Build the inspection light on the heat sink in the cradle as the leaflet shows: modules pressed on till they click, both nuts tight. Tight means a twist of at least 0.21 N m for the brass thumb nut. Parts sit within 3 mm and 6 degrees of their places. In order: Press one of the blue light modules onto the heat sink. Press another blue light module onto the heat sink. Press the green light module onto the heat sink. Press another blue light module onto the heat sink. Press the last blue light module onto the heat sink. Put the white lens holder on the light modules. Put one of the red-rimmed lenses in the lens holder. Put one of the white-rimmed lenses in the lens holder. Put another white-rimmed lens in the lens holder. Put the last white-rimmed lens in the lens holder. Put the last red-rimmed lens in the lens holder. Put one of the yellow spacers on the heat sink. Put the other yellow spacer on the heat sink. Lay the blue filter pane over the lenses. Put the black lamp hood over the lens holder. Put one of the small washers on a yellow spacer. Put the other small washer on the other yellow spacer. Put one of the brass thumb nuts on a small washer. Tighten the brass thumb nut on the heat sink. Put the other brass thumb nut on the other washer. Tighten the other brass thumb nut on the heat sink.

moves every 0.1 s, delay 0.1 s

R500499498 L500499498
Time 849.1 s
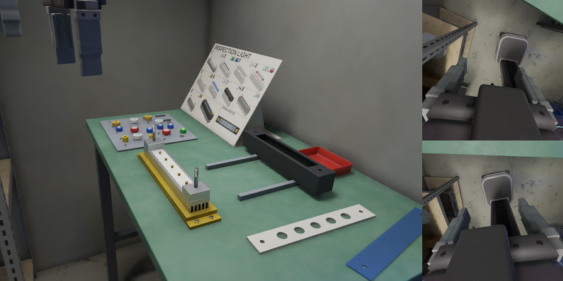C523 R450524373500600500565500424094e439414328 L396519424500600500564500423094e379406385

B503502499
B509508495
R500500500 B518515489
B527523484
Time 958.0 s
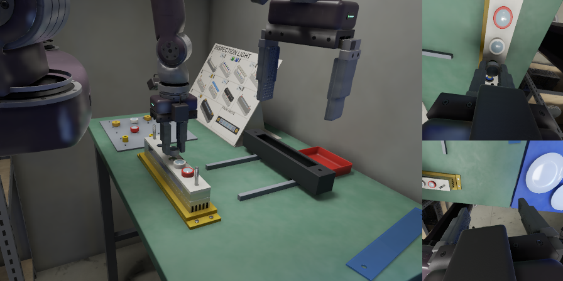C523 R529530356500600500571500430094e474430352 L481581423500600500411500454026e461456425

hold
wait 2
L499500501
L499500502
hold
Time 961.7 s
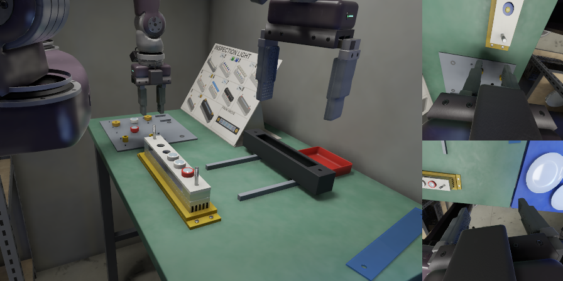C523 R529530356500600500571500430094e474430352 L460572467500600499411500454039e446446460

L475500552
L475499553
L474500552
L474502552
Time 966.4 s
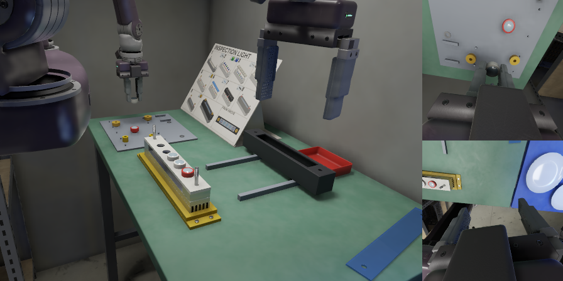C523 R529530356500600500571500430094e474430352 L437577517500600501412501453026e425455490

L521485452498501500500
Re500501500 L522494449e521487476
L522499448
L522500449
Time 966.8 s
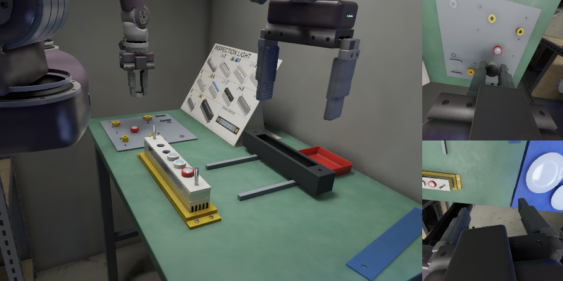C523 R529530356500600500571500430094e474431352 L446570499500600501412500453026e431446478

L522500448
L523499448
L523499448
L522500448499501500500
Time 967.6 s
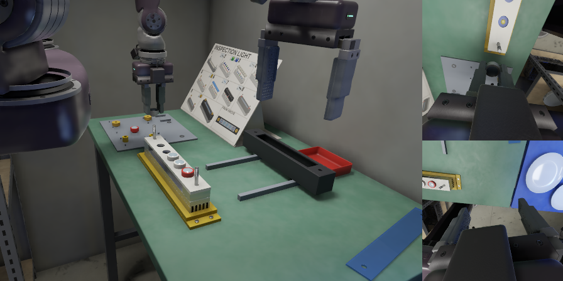C523 R529530356500600500571500430094e474431352 L465570457500600501411500454026e449444450

L521504451
L519509456
L513518469
L507526483
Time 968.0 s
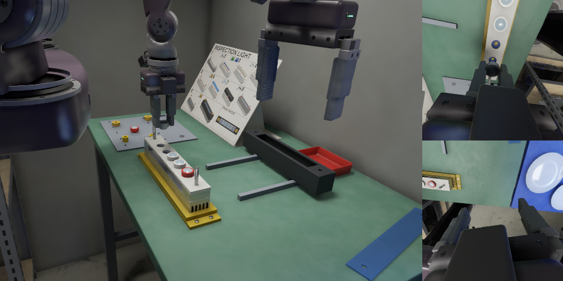C523 R529530356500600500571500430094e474431352 L474571437500600501411500454026e454446435

L502524493
L500516498
L498507500
hold
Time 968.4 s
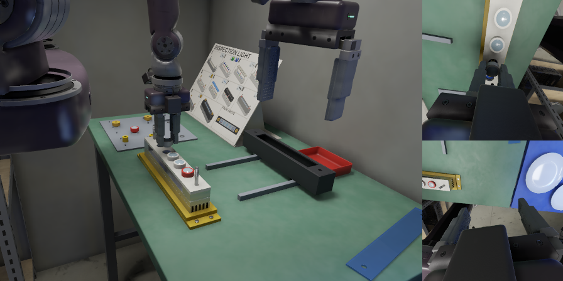C523 R530530356500600500571500430094e474431352 L476580432500600500411500454026e460454432

hold
hold
hold
hold
hold
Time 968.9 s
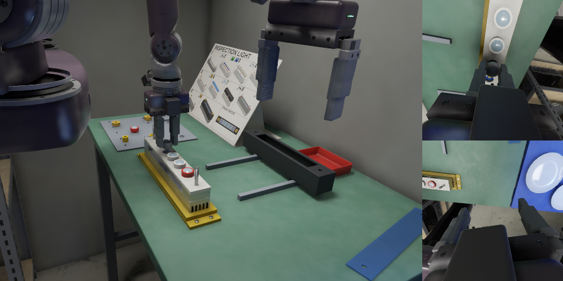C523 R529530356500600500571500430094e474431352 L476581432500600500411500454026e461455432

L498500501
hold
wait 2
L499502501
L498505501
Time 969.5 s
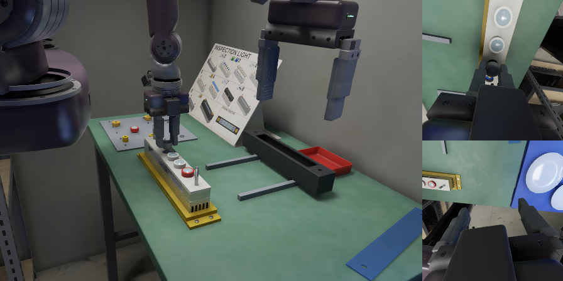C523 R529530356500600500571500430094e474431352 L475581433500600500411500454026e461455432

L498507500
L499507500
L499506500
L499504500
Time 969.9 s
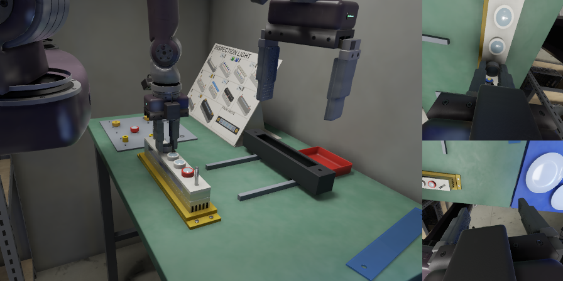C523 R529530356500600500571500430094e474431352 L475584433500600500411500454026e462457432

L499502500
hold
hold
L499499501500500500513
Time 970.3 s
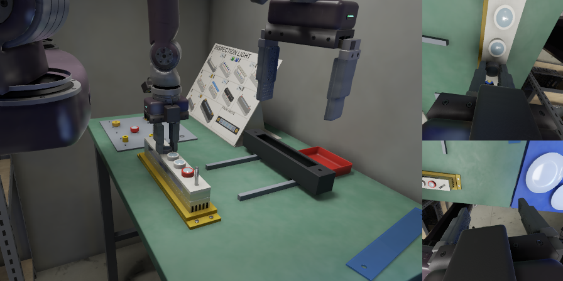C523 R529530356500600500571500430094e474431352 L475585433500600500411500454026e463458432

hold
hold
hold
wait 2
L499491500
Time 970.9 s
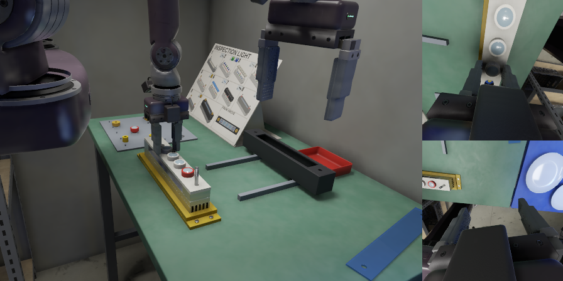C523 R529530356500600500571500430094e474431352 L475585433500600500411500454039e463458433

L498482501
L493472509
L488467520
L480475534
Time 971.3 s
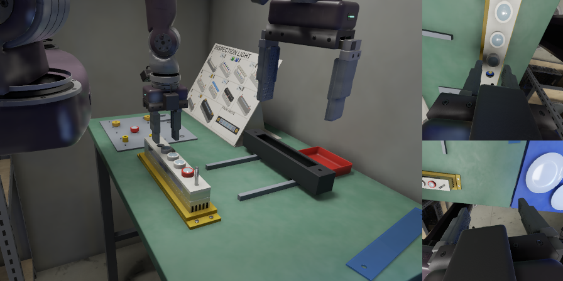C523 R529530356500600500571500430094e474431352 L474577435500600500411500454039e459452434

L474489545
L472498551
L472500553
L470500552
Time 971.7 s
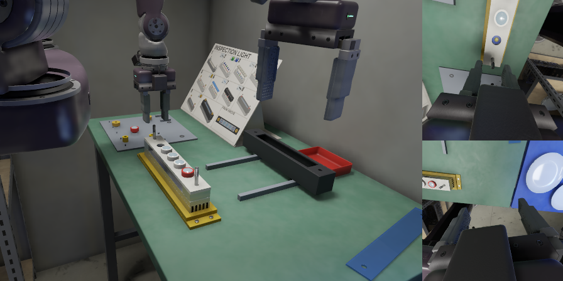C523 R529530356500600500571500430094e474431352 L465572453500600499411500454039e451446447

L469500552
L470500552501499500500
L471501552
L471506552
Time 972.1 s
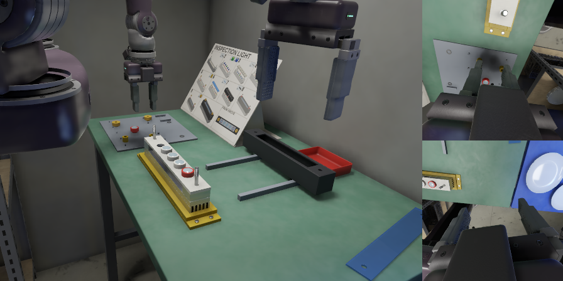C523 R529530356500600500571500430094e474431352 L453572475500600499411500454039e443446464

L471512550
L474522546
L477531540
L483536527501499501500
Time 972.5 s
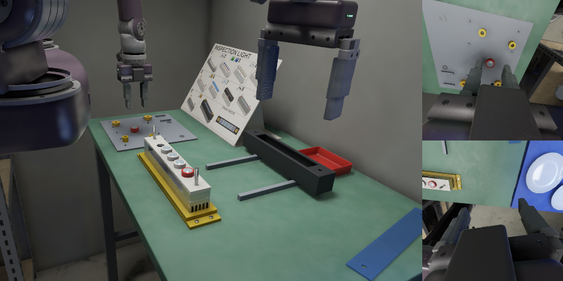C523 R529530356500600500571500430094e474431352 L443579495500600499411500454039e434451480

L490535515
L495526506
Re500501500 L498516502e505516511
L499508500
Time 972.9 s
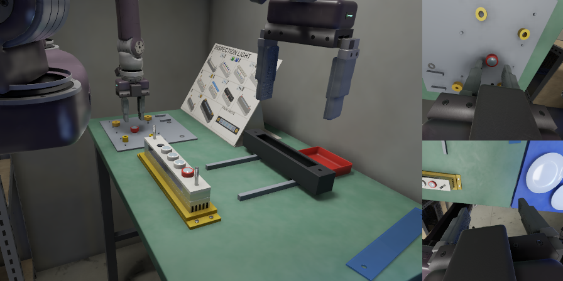C523 R529530356500600500571500430094e474431352 L440592500500600499412499453039e434464490

L499503499
hold
hold
hold
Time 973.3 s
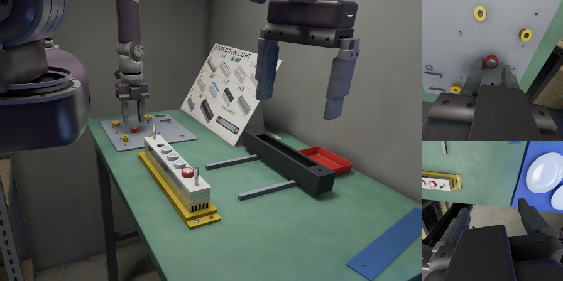C523 R529530356500600500571500430094e474431352 L440593500500600500412500453039e435466492

hold
L500499499
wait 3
L500503499
L501507499
L501511499
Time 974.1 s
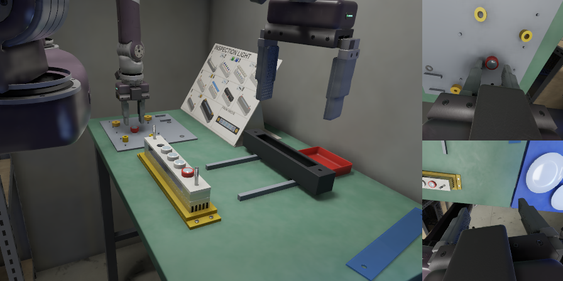C523 R529530356500600500571500430094e474431352 L440594500500600500412500453039e435466492

L500512499
Re500501500 L500510500e500511499
L499506499e499508498
Re501499500 L499502499e499504496
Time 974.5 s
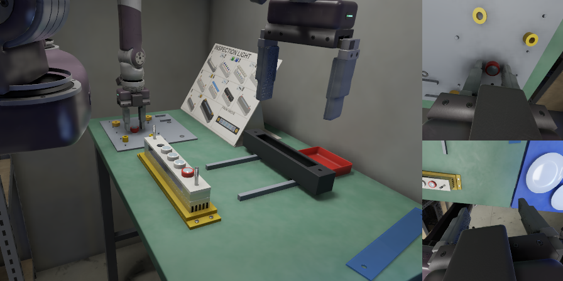C523 R529530356500600500571500430094e474431352 L440599500500600500412500453039e436471493

Le499501498
hold
L500500500500500500461
hold
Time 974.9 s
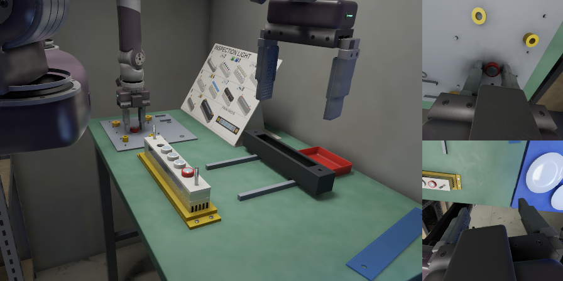C523 R529530356500600500571500430094e474430352 L440599500500600500412500453039e436472492

hold
hold
hold
L499499499
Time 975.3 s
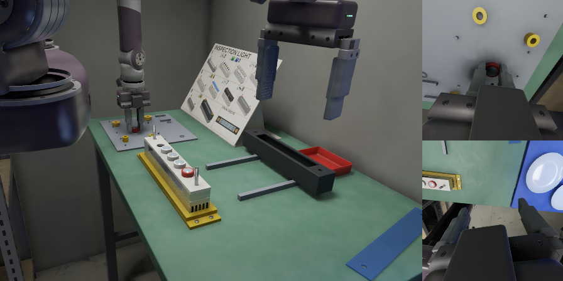C523 R529530356500600500571500430094e474431352 L440599500500600500412500453026e436472492

hold
hold
L499491499
L499481499
L501466497
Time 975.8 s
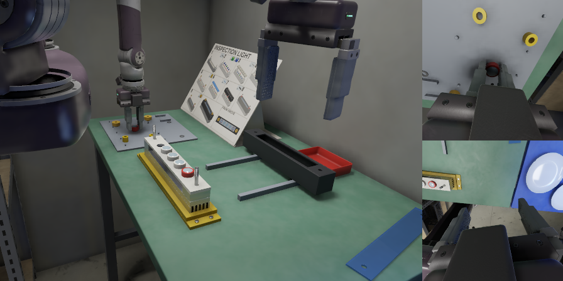C523 R529530356500600500571500430094e474431352 L440597500500600500412500453026e435471492

L502455494
L505449487
L510451478
L516462466499501500500
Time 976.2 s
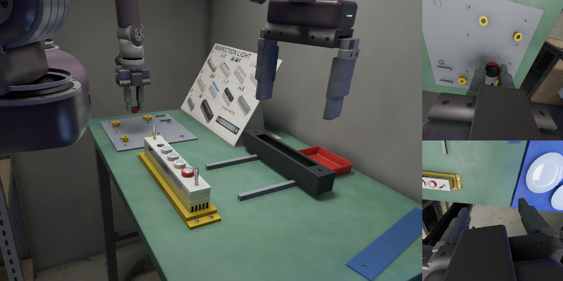C523 R529530356500600500571500430094e474431352 L442579497500600501412500453026e433455484

L521474458
L525486452
L526494450
L526499448
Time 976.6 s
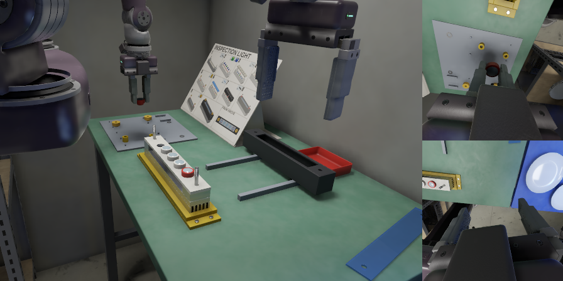C523 R529530356500600500571500430094e474431352 L451569480500600501411500453026e436444468

L526500448
L526500448499501499500
L526500449
L525503450
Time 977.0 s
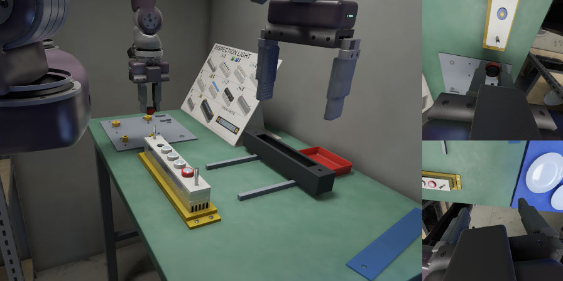C523 R529530356500600500571500430094e474431352 L461569461500600501411500454026e445444453

L523508454
L516518467
L509526482
L503524492
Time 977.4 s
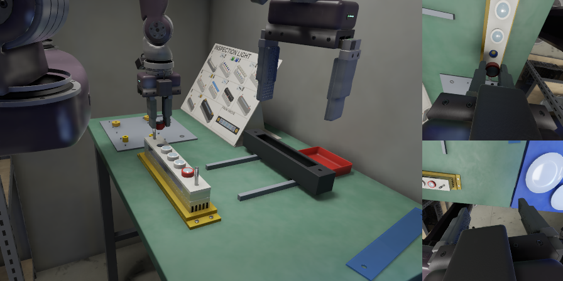C523 R529530356500600500571500430094e474431352 L470573444500600501411500454026e452447441

L500516498
L498507500
L499502500500500500500
hold
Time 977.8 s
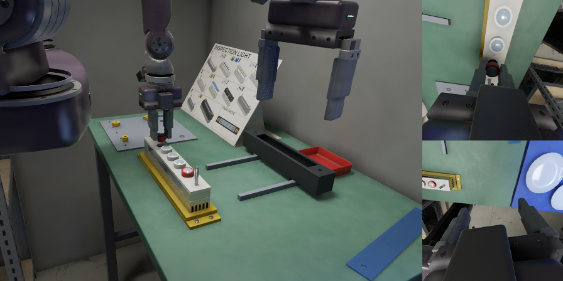C523 R529530356500600500571500430094e474430352 L471581442500600500411500454026e457454440

hold
hold
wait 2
L498500501
hold
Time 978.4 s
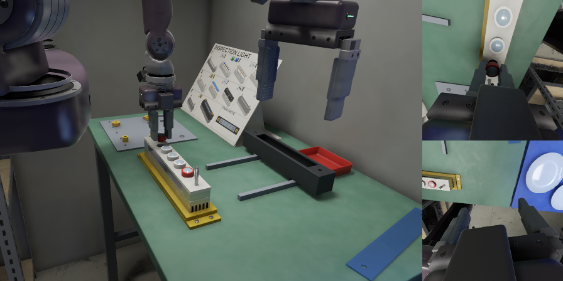C523 R529530356500600500571500430094e474431352 L471581442500600500411500454026e457454440

hold
hold
L498502500
L498506500
L498508500
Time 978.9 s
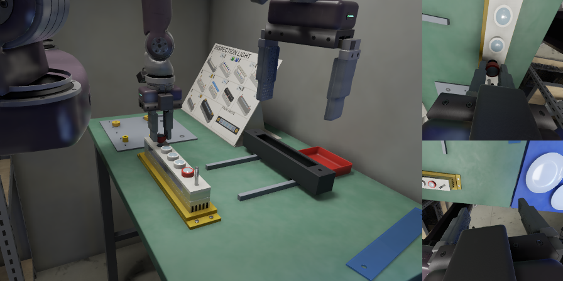C523 R529530356500600500571500430094e474431352 L470582442500600500411500454026e458454440

Re501500500 L499507500e499508500
L499506500e498506500
L499504500e499504500
Le500502500
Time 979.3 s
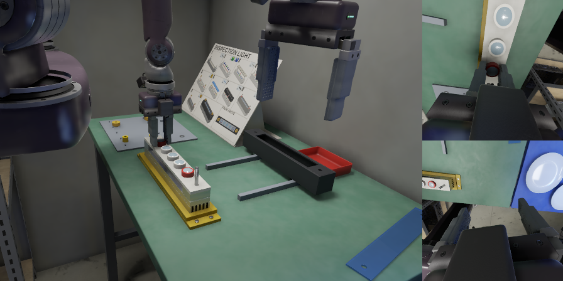C523 R529530356500600500571500430094e474431352 L470585442500600500411500454026e458458440

hold
hold
L499500501
L499500501500500500513
hold
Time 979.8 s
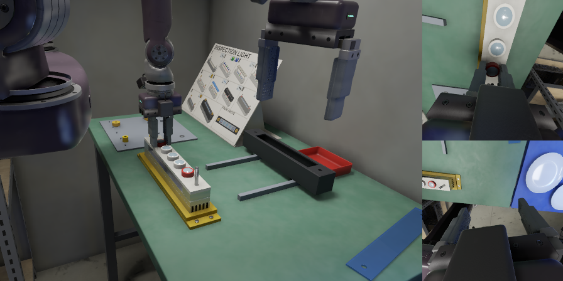C523 R529530356500600500571500430094e474431352 L470585442500600500411500454026e458458440

hold
hold
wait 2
L499492500
L498483501
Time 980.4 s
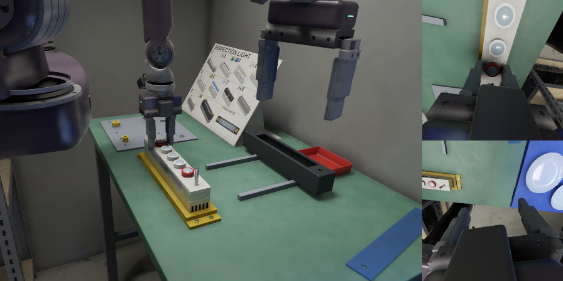C523 R529530356500600500571500430094e474431352 L470585442500600500411500454039e458458440

L496472507
L493467517500500500491
L489475532
L485487545
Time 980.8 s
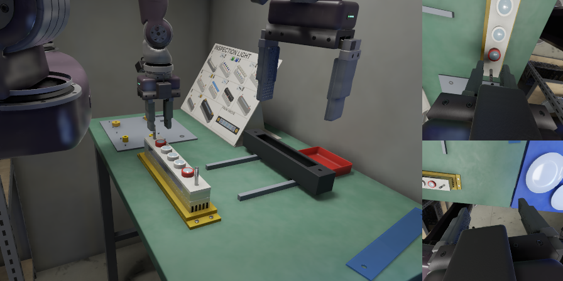C523 R529530356500600500571500430094e474431352 L469574447500600500411500454030e452450442

L483496552500499500500
L482500553
L482506553
L483512551
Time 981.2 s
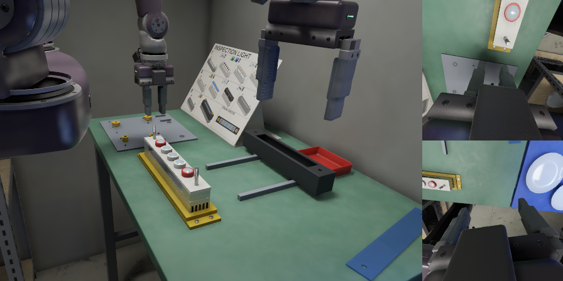C523 R529530356500600500571500430094e474431352 L463572468500600499411500454030e445447456

L485523544
L487533536
L491537524
L495534513502499500500
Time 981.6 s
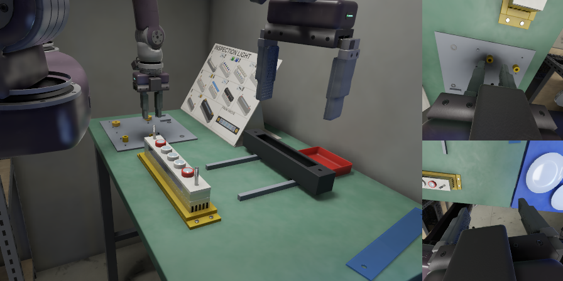C523 R529530356500600500571500430094e474431352 L457583484500600499411499454030e444456471

L497525505
L498515501
L499507499
L500502499500500500500
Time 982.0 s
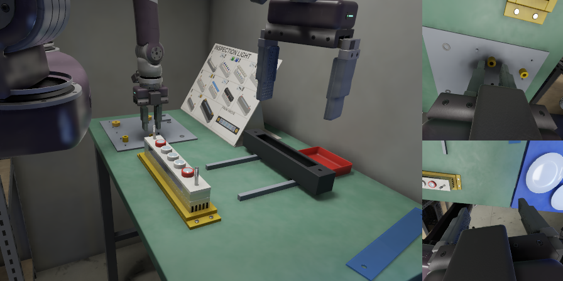C523 R529530356500600500571500430094e474431352 L456593486500600500412500453030e446466477

hold
hold
L499504501
L500510502
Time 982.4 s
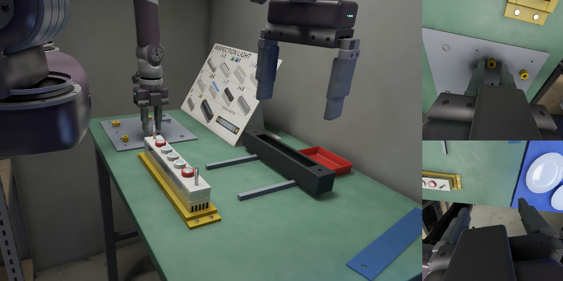C523 R529530356500600500571500430094e474431352 L457593486500600500412500453030e447466477

L500514501
L499515500
L499512500
L499508500
